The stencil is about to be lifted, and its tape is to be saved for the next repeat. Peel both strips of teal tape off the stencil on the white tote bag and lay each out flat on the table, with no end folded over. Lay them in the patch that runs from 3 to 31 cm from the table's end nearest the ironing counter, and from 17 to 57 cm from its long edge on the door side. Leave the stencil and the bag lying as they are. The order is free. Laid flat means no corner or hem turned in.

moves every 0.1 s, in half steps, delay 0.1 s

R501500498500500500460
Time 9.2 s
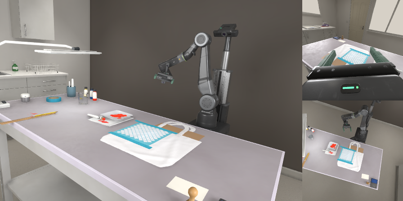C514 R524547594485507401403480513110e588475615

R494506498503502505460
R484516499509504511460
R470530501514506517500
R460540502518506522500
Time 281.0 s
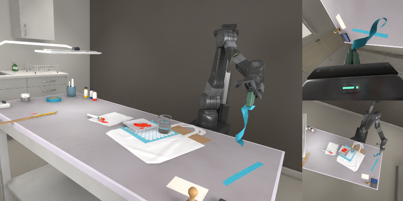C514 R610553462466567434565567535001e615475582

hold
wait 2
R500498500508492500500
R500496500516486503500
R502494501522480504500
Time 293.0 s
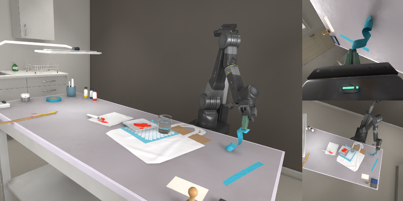C514 R616585474466563431557573539001e618478570

R504518507494514513500
R506518506496514513500
R506518506498512514500
R504518507497512516500
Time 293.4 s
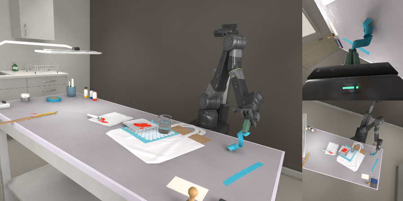C514 R617589475454558433553579531001e624481563

R504518507497512516500
R506516506496512513500
R506518508496512513500
R507522511498510514500
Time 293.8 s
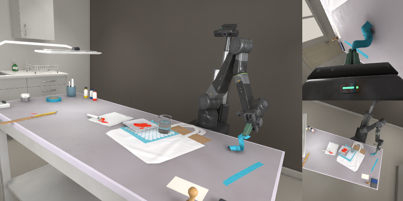C514 R618593476442551436546585525001e632486555

R509526511499508510500
R512526510498506508500
R510524509
R510522509499502502500
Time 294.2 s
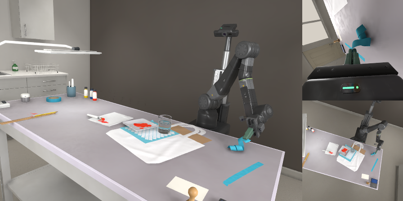C514 R621599478436546439542588522001e638491550

R507518511
R504510507
hold
R499500502
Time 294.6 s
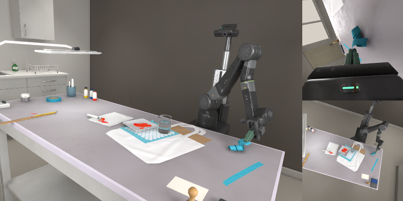C514 R622601480436546439542588522001e641492548

hold
hold
hold
R498500499
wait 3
R494484500
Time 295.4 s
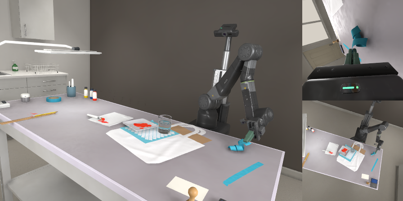C514 R622601479436546439542588522001e641492548

R488470498
R484462499
R484460499
R484458497
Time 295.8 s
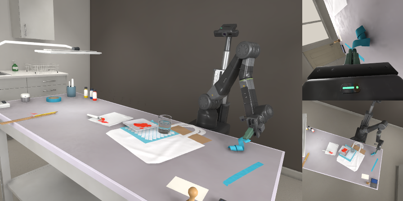C514 R620595479436546439542588522001e636488553

R484460497
R484460497
R486460498
R488462498
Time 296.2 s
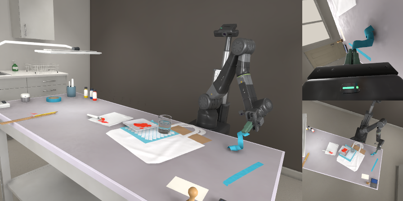C514 R617587478436546439542588522001e631484559

R489466497
R491468495
R491470495
R492470498
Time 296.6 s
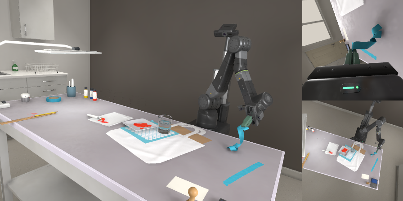C514 R615580477436546439542588522001e628481564

R492470498
R492470498
R491470495
R491472495
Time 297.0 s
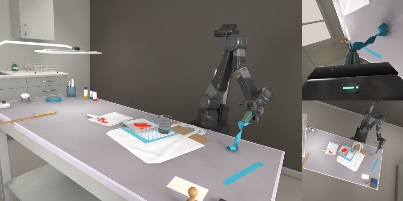C514 R614574476436546439542588522001e626479568

R493472496
R492472498
R492474498
R494484498
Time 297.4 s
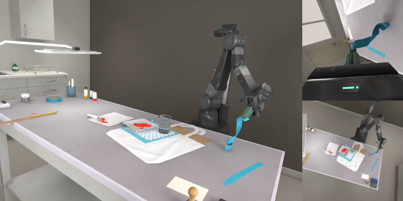C514 R612568475436546439542588522001e624478571

hold
hold
hold
hold
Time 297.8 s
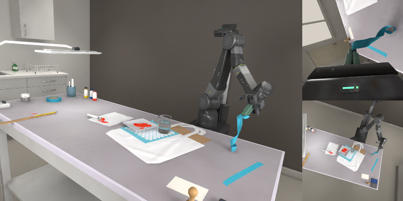C514 R612567475436546439542588522001e624478571

hold
hold
hold
hold
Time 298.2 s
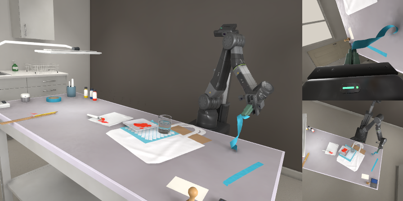C514 R612567475436546439542588522001e624478571

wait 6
R497502495499508498500
R495508490497518495500
R493514483497524495500
R491518481496528493500
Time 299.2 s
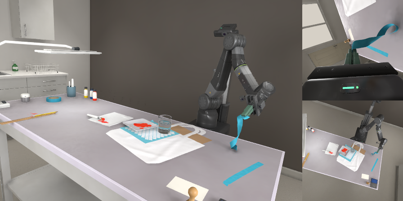C514 R611567474433547443545587519001e625479569

R491518481496530493500
R493516483496530493500
R493516483496528493500
R493516483496528493500
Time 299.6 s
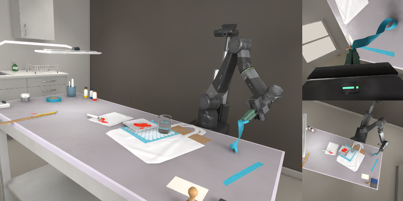C514 R610571469425549457552585506001e630484559

R493518481496530493500
R495518482496530493500
R495516482496530493500
R495516482496528493500
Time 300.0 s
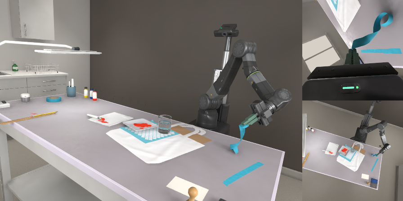C514 R609576464419553474557582490001e634491547

R494518484495528494500
R494518486495526494500
R491520487495524494500
R491520487497522495500
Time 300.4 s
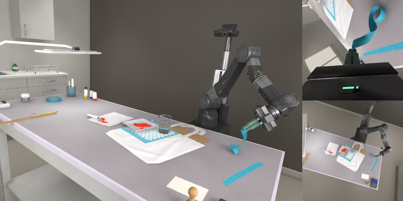C514 R607580460418556489557579476001e635497539

R493522489497520495500
R493522489497520495500
R493522489497520497500
R493524489497520497500
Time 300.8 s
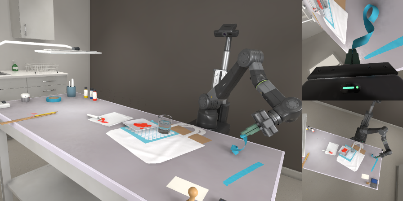C514 R606585458419559501555576466001e636503532

R493524489497520495500
R491522489495522494500
R493522489495522494500
R495524490497520497500
